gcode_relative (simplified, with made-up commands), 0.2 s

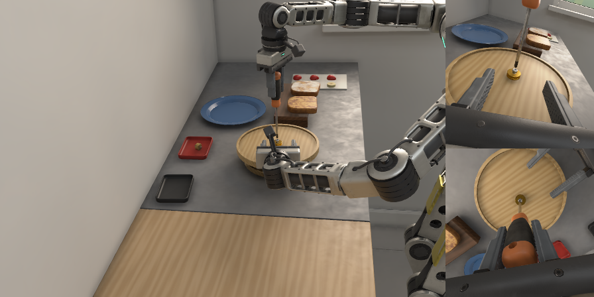R 532 37 1087, 0 0 -100, 36 93 0, 33. L 514 112 958, 15 -97 -18, -99 -15 0, 69. Base. Camera 295 1351 1686, 25 -83 -50, -96 -25 -7

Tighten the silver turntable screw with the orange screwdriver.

T1 G91 G1 X0.6 Y-0.1 Z0.2 A0.2 B-0.1 C25.5 S0.0
